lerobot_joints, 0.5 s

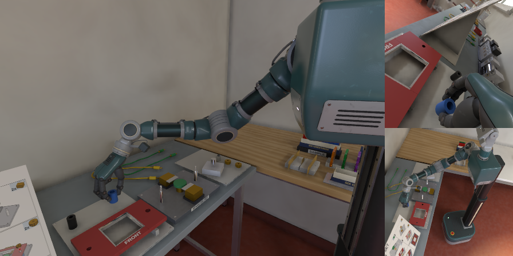R joints 43 13 -39 63 58 -65 -43, 625 3 56, 0 -1 -100, 43 90 -1, 21, tips 15 27 124, 24 63 125, 6 63 125, -10 41 57, -22 41 52. Torso joints 854. Base. Camera 185 487 477, 29 -91 -31, -95 -30 -1
{"j1.pos": 42.8, "j2.pos": 13.1, "j3.pos": -39.3, "j4.pos": 63.5, "j5.pos": 57.6, "j6.pos": -64.5, "j7.pos": -42.7, "grip.pos": 22, "thumb_x.pos": 15.4, "thumb_y.pos": 27.0, "thumb_z.pos": 124.0, "index_x.pos": 23.6, "index_y.pos": 62.6, "index_z.pos": 125.5, "middle_x.pos": 6.0, "middle_y.pos": 62.9, "middle_z.pos": 125.1, "ring_x.pos": -9.8, "ring_y.pos": 41.3, "ring_z.pos": 57.4, "little_x.pos": -21.7, "little_y.pos": 41.2, "little_z.pos": 52.2, "t1.pos": 854.4, "forward.pos": 0.0, "left.pos": 0.0, "turn_left.pos": 0.0}

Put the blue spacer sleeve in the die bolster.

{"j1.pos": 24.0, "j2.pos": 27.3, "j3.pos": -31.7, "j4.pos": 102.7, "j5.pos": 31.7, "j6.pos": -70.9, "j7.pos": 7.2, "grip.pos": 6, "thumb_x.pos": 17.6, "thumb_y.pos": 44.6, "thumb_z.pos": 118.6, "index_x.pos": 21.9, "index_y.pos": 52.6, "index_z.pos": 122.4, "middle_x.pos": 5.6, "middle_y.pos": 54.9, "middle_z.pos": 122.0, "ring_x.pos": -9.8, "ring_y.pos": 41.9, "ring_z.pos": 56.6, "little_x.pos": -21.6, "little_y.pos": 41.8, "little_z.pos": 51.3, "t1.pos": 854.4, "forward.pos": 0.0, "left.pos": -0.2, "turn_left.pos": 0.0}
